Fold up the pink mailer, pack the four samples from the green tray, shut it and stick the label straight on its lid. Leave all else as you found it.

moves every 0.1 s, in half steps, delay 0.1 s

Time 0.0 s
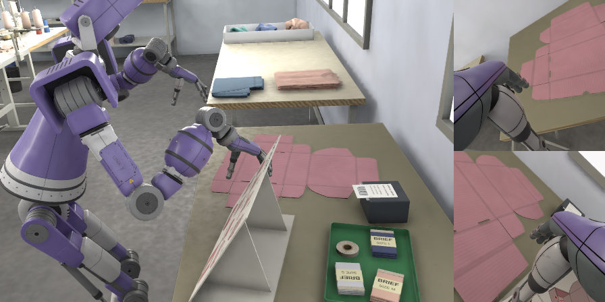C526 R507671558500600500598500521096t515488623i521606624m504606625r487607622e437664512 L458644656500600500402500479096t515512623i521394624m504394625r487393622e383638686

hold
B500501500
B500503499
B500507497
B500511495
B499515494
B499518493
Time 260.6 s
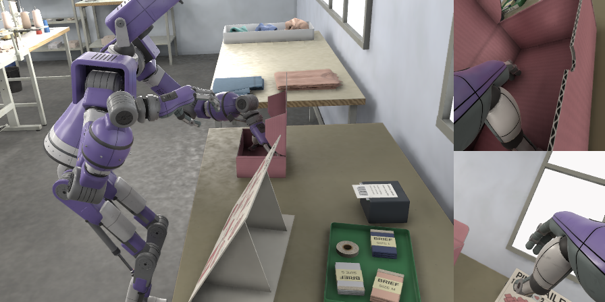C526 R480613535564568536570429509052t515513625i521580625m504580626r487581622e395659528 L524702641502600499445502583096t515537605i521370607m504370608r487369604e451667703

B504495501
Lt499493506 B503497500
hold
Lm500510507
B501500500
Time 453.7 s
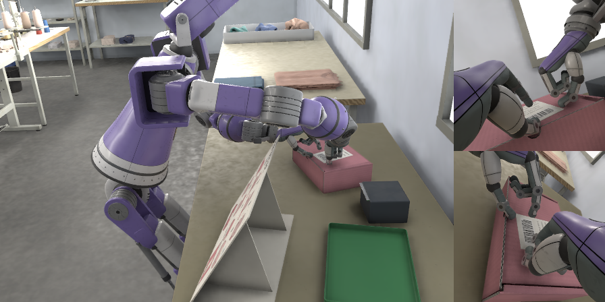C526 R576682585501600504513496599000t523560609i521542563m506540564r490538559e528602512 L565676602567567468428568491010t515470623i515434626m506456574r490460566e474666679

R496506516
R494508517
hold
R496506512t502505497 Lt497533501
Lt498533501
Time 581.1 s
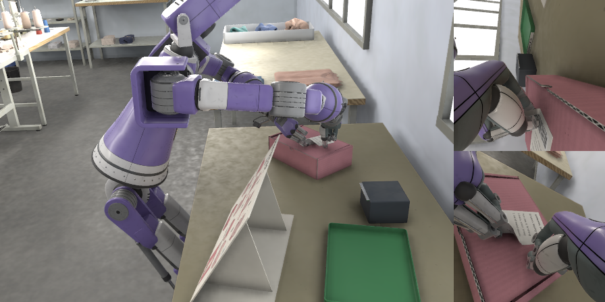C526 R576680614492600497528505596000t515558614i521542564m505540564r490538559e535606535 L561678621577564496496511599000t514468624i518455624m507455563r490457557e486628708

R500526500t502500499 Lt498489497i501507497r500500499
R498530502t503497500 Lt499487496i501508496
R498532502t502496501 Lt499485495i502509496
R496530503t502498500 Lt499483494i502511495m500500499
R496528503t502500499 Lt499481493i502512494
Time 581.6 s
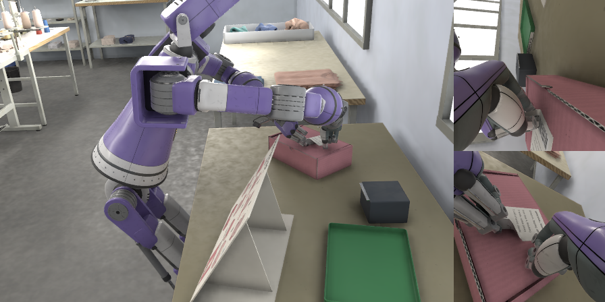C526 R577682613493600498528504596000t518560608i521542563m506540564r490538559e534608535 L561678621577564496495511599000t513469624i518456623m507455563r490457556e486628708

Rt502503497 Lt499482494
Rt502505498 Lt500483494
Rt501505500
Rt501505503
Rt501504505
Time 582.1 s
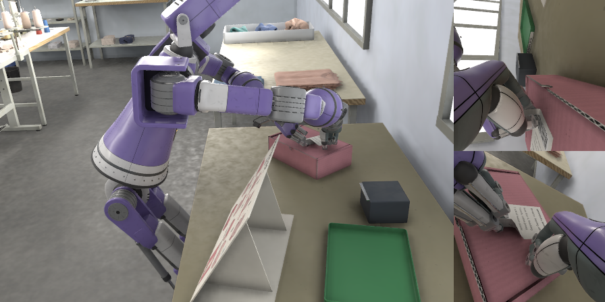C526 R576683613492600498528504596000t520563602i521543563m506540564r490538559e534609535 L561678622577564496495511599000t513467623i519455624m507455562r490457556e486628708

R496516503t500503507 L500498498500498502500
Rt500501507 L502496498499496504500
Rt499498507 L504494499499492506500
Rt499496507 L506492499501490506500
Rt498495507 L508492499501488508500
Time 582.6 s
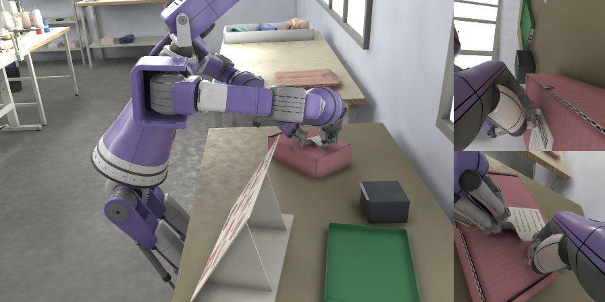C526 R576682614493600499528503596000t520564607i521544564m506540564r490538559e534609534 L562678622575566500490511599000t513466623i519455624m507455562r490457556e487629707

Rt498493507 L508490499501488508500e515496496
Rt498492507 L508490501499488506500e513496496
Rt498491506 L508492501499486506500
L510492501499486508500
Rt498492505 L510492501499488508500
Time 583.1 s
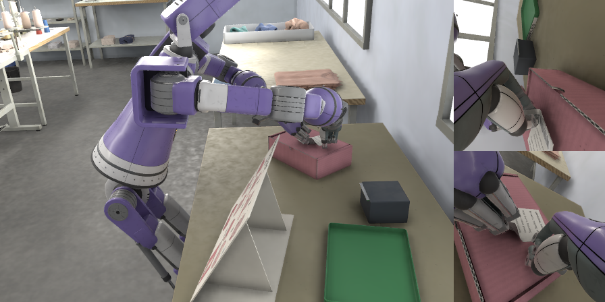C526 R576682614493600499528503596000t519562607i521543564m506540564r490538559e534609535 L563676622570571509478510597000t514466623i519455623m507455562r490457556e490629706

Rt498493504 L508494503499490506500
Rt498494504 L508496503500492502500
Rt499495505
hold
Rt499496508
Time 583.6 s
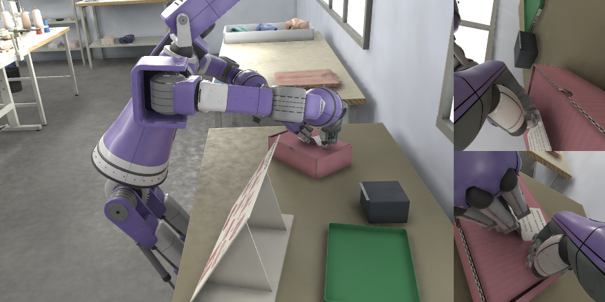C526 R576683614493600499528503596000t519562604i521542563m506540564r490538559e534609535 L564675622566574513470510595000t513465623i519456623m507455562r490457556e492630704

Rt499496509
Rt500498509
R496522499
Rt499496509
R496528499 L502498500500500502500
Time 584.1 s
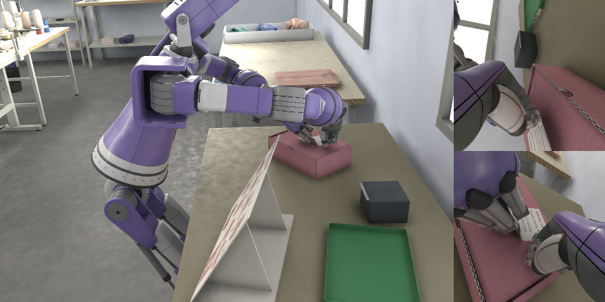C526 R577682614493600499528503596000t520564606i521543564m506540564r490538559e534609535 L564675622566574513470509595000t513465623i519456623m507455562r490457556e492630704

R494530499t499494508
R494532499t498493508 L502496500500498502500
Rt498492507 L502494500500496502500
Rt498492506 L504494501500496502500
Rt498491506 L502494500500498502500
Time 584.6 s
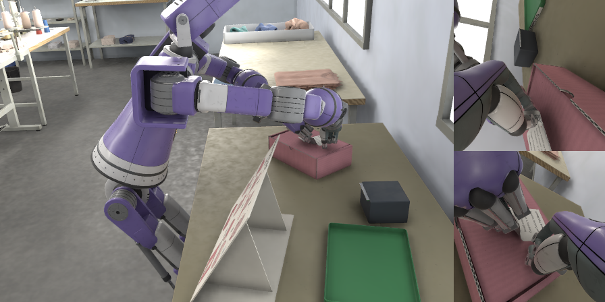C526 R577682614493600500528502596000t520563606i521543564m506540564r490538559e534609535 L564675622565575515468509594000t512465623i519456623m507455562r490457556e492630704

Rt497492506 L502492500500498502500
Rt497492506 L502492500500496502500
L500492500502496502500
Rt498493508 L500492500502496502500t502486496
Rt498494509 L500490498499496504500
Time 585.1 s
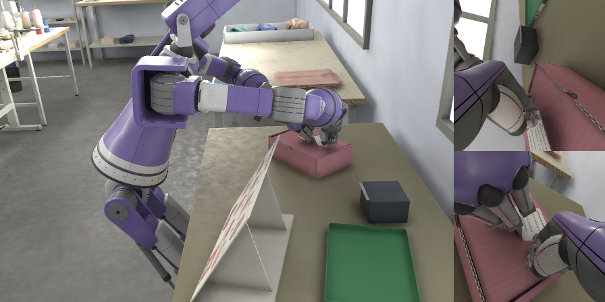C526 R576683614493600499528503596000t519562603i521542563m506540564r490538559e534609535 L564674622563576517465508593000t512464623i519455623m507455562r490457556e493630703

Rt498494510
Rt499496510 L498490498500498502500
Rt500497509 L498490498500496502500
L498490498500496502500
Rt499495509 L498490498500498502500
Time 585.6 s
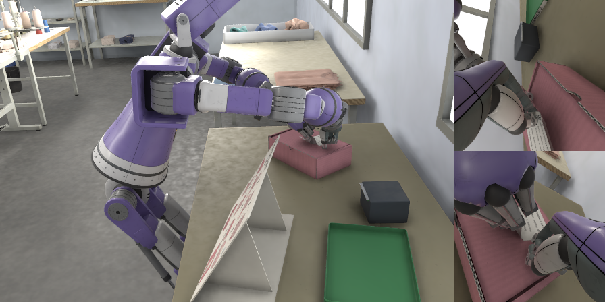C526 R577682614493600499528503596000t521564605i521543563m506540564r490538559e534609535 L565674622560578519461508592000t512464623i519455624m507455562r490457556e494630703

Rt498494509 L498488498500498502500
Rt498493509 L498490498500498502500
Rt497492509 L499490496
Rt497491508
hold
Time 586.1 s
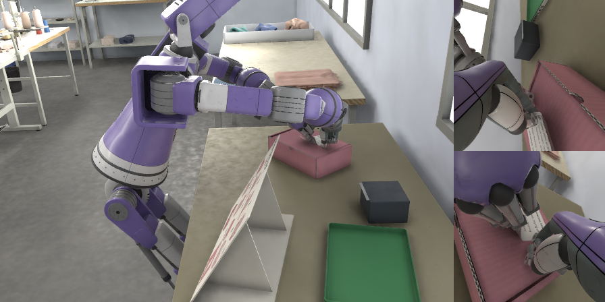C526 R577682614493600500528502596000t521563606i521543564m506540564r490538559e534609535 L564673623558579520459507591000t512464623i519455624m507455562r490457556e495630702

Rt497490508
Rt497491507
Rt497491507
R496530497t497491507 L498492498500500500500
L498492498502498500500t503486495
Rt497492509 L501492496502496500500
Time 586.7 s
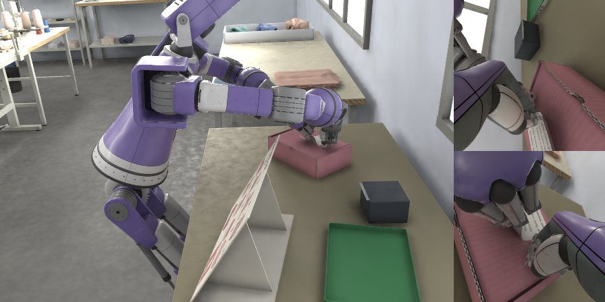C526 R576683614493600499528503596000t520562604i521542563m506540564r490538559e534609535 L564673623558579520459507591000t512464623i519455624m507455562r490457556e495630702

R495528495t497492511 L501490496
Rt498494511 L501490496500498500500
Rt499496510 L499490496500498500500
L499488496500496500500
Rt498494510 L499488496500496500500
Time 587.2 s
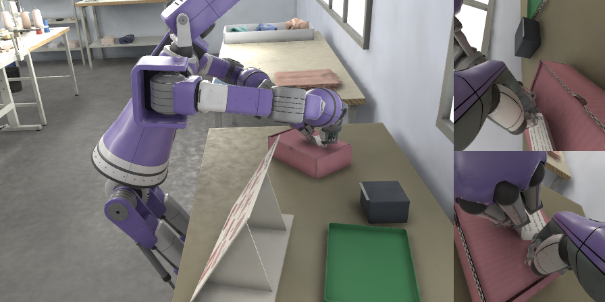C526 R577683614493600500528502596000t521564605i521543563m506540564r490538559e534609535 L565672622557579523456506590000t513464623i519455624m507455562r490457556e496631701

Rt498493510
R494532499t497491510 L501488496500498500500
Rt497490510
Rt497489509
Rt496489509
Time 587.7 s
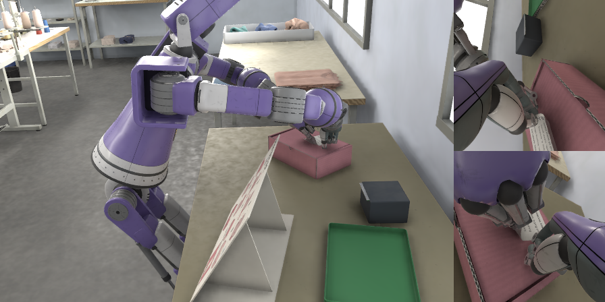C526 R577682614493600500528502596000t521563606i521543564m506540564r490538559e534609535 L565672622557579524454506589000t513464623i519455623m507455562r490457556e497631701

Rt496489508
hold
Rt497491508
L498496498502500500500
L496498497502500498500
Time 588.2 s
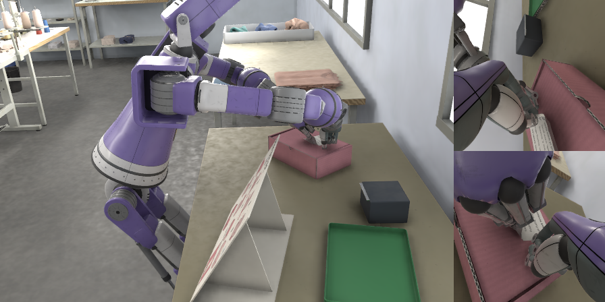C526 R576683614493600500528502596000t520562604i521543563m506540564r490538559e534610535 L565671622557579524454506589000t513464623i519455623m507455562r490457556e497631701

Rt497492510 L493504495504502497500
Rt497492511 L490508497505502495500
Rt498494510 L492516501505502495500t504491497i500507497
Rt499495510 L494518501505504495500t504496499i500503499
R496530497 L494518501505504495500
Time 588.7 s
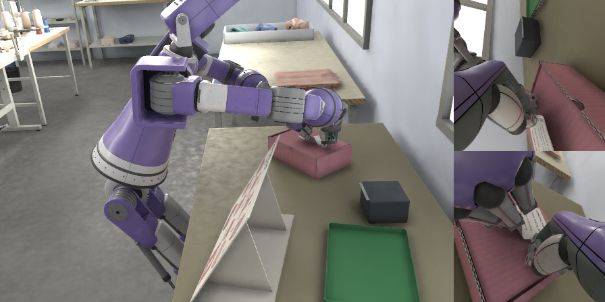C526 R576683614493600500528502596000t520563604i521543563m506540564r490538559e534609535 L563672621561575526456505590000t512463623i518455624m507455562r490457556e496633700

Rt498493510 L494516501505504495500m500500501
Rt498492510 L494516501505502495500
Rt497491510 L496514501503502494500
Rt497490510 L500512502503502496500t504494498i500507497
Rt497489510 L500510502502502498500t504492498i501508497
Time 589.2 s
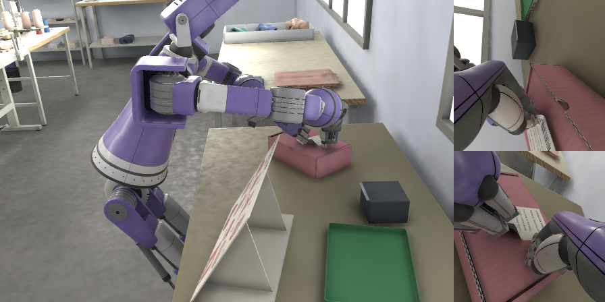C526 R577682614493600500528502596000t521564605i521543564m506540564r490538559e534610535 L561675621566570527459504591000t512464623i518454624m507455563r490457556e494635700

Rt496488510 L502508502t504490497i501510496
Lt504489497i502512495m500500499
Rt496488509 L506504503500500500500t505491497i502510496
Lt505489496i502511495
Rt497489508 Lt504490497i501510496
